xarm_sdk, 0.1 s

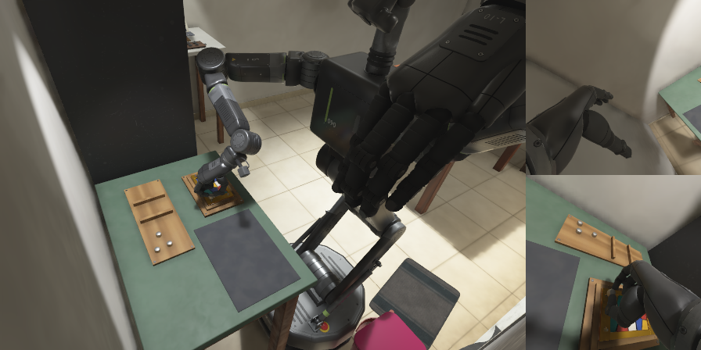R 422 -151 39, 3 -1 -100, 93 -36 3, 3, tips 18 33 106, 18 59 108, 6 45 63, -10 43 56, -22 42 51. L 456 401 578, 0 0 -100, -100 0 0, 96, tips 15 12 123, 21 -106 124, 4 -106 125, -13 -107 122, -28 -104 102. Base. Camera 689 528 756, -43 -63 -65, -85 52 6
right.set_servo_cartesian([421.6, -151.5, 39.3, 178.0, -0.2, 69.1])
right.set_gripper_position(31)
right.move_thumb(17.7, 33.3, 106.2)
right.move_index(18.1, 59.0, 108.4)
right.move_middle(6.4, 44.6, 63.4)
right.move_ring(-9.8, 43.0, 56.3)
right.move_little(-22.1, 41.9, 51.3)
left.set_servo_cartesian([455.7, 400.9, 577.6, 179.9, -0.2, -89.9])
left.set_gripper_position(850)
left.move_thumb(15.0, 12.0, 123.1)
left.move_index(21.1, -105.7, 124.2)
left.move_middle(4.0, -106.2, 125.3)
left.move_ring(-12.6, -106.9, 121.5)
left.move_little(-28.2, -104.4, 102.2)
base.move(0.0, 0.0, 0.0)

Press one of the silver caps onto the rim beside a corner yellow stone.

right.set_servo_cartesian([422.0, -151.0, 38.8, 178.1, -0.1, 69.1])
right.set_gripper_position(0)
right.move_thumb(18.5, 35.4, 105.2)
right.move_index(19.1, 55.0, 106.5)
right.move_middle(6.4, 44.6, 64.4)
right.move_ring(-10.0, 42.5, 56.8)
right.move_little(-21.1, 40.9, 52.3)
left.set_servo_cartesian([455.6, 400.9, 577.6, 179.9, -0.2, -89.9])
base.move(-0.1, -0.2, 0.0)
